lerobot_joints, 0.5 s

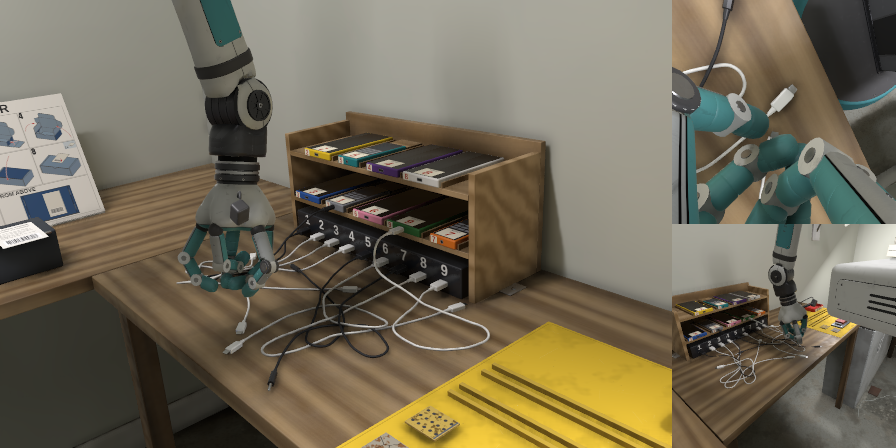R joints -4 47 119 162 -29 94, 424 -9 75, -22 -17 -96, -31 95 -9, 31, tips 0 -29 133, -20 7 94, 18 24 133, 11 2 125, 7 -7 126. Torso joints 824. Base. Camera 165 -793 459, 45 83 -34, 86 -50 -7
{"j1.pos": -4.4, "j2.pos": 47.2, "j3.pos": 119.1, "j4.pos": 161.9, "j5.pos": -28.6, "j6.pos": 94.1, "grip.pos": 19, "thumb_x.pos": 0.0, "thumb_y.pos": -29.2, "thumb_z.pos": 132.9, "index_x.pos": -20.2, "index_y.pos": 6.9, "index_z.pos": 93.8, "middle_x.pos": 18.0, "middle_y.pos": 24.3, "middle_z.pos": 132.7, "ring_x.pos": 10.5, "ring_y.pos": 2.0, "ring_z.pos": 125.4, "little_x.pos": 7.0, "little_y.pos": -7.2, "little_z.pos": 126.0, "t1.pos": 824.2, "forward.pos": 0.0, "left.pos": 0.0, "turn_left.pos": 0.0}

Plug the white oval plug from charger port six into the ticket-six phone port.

{"j1.pos": -7.7, "j2.pos": 54.6, "j3.pos": 111.9, "j4.pos": 156.6, "j5.pos": -35.9, "j6.pos": 103.1, "grip.pos": 23, "thumb_x.pos": 0.0, "thumb_y.pos": -29.9, "thumb_z.pos": 132.3, "index_x.pos": -20.3, "index_y.pos": 6.9, "index_z.pos": 93.5, "middle_x.pos": 17.9, "middle_y.pos": 24.0, "middle_z.pos": 132.5, "ring_x.pos": 10.6, "ring_y.pos": -14.6, "ring_z.pos": 105.4, "little_x.pos": 17.4, "little_y.pos": 6.1, "little_z.pos": 105.1, "t1.pos": 824.2, "forward.pos": 0.0, "left.pos": 0.0, "turn_left.pos": 0.0}
